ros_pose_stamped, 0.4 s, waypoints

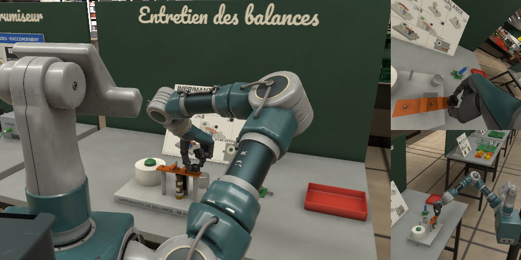R 583 -118 148, 1 1 -100, 68 -74 0, 14, tips 15 26 125, 15 67 126, 7 44 74, -10 40 66, -21 39 60. Base. Camera -319 -221 572, 94 11 -33, 11 -99 0
pose: {position: {x: 0.5826, y: -0.1179, z: 0.1483}, orientation: {x: -0.932, y: -0.362, z: -0.005, w: 0.002}}
gripper: {position: 0.0145}
thumb: {thumb_x: 0.0146, thumb_y: 0.0257, thumb_z: 0.1245}
index: {index_x: 0.0152, index_y: 0.0668, index_z: 0.1259}
middle: {middle_x: 0.0065, middle_y: 0.0435, middle_z: 0.0742}
ring: {ring_x: -0.0102, ring_y: 0.0404, ring_z: 0.0659}
little: {little_x: -0.0214, little_y: 0.0393, little_z: 0.0596}
base: {forward: 0.0000, left: 0.0000, turn_left: 0.000}

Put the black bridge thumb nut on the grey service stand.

pose: {position: {x: 0.5820, y: -0.1185, z: 0.1470}, orientation: {x: -0.829, y: -0.559, z: -0.003, w: 0.003}}
gripper: {position: 0.0000}
thumb: {thumb_x: 0.0166, thumb_y: 0.0417, thumb_z: 0.1205}
index: {index_x: 0.0172, index_y: 0.0518, index_z: 0.1218}
middle: {middle_x: 0.0066, middle_y: 0.0437, middle_z: 0.0690}
ring: {ring_x: -0.0102, ring_y: 0.0403, ring_z: 0.0606}
little: {little_x: -0.0201, little_y: 0.0394, little_z: 0.0555}
base: {forward: 0.0000, left: -0.0001, turn_left: 0.000}
